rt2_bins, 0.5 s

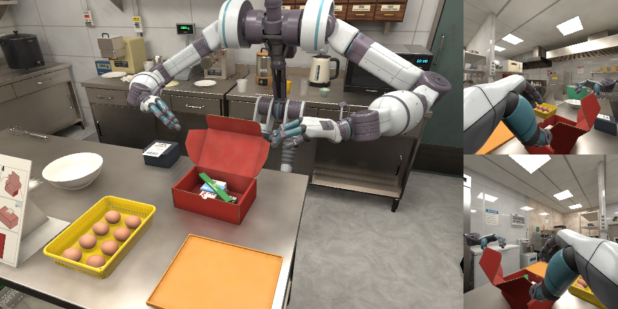R 613 -205 1035, 8 79 -61, 75 36 56, 66, tips 21 15 153, 30 101 155, 6 101 154. L 614 208 1036, 6 -79 -61, -74 37 -55, 66, tips 21 -15 153, 30 -101 155, 6 -101 155. Base. Camera 1443 409 1464, -79 -37 -49, -41 91 -2

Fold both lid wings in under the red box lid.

0 115 129 113 167 132 68 113 128 128 128 128 128 128 128 128 128 114 127 113 91 133 187 112 128 128 128 128 128 128 128 128 128 128 128 128
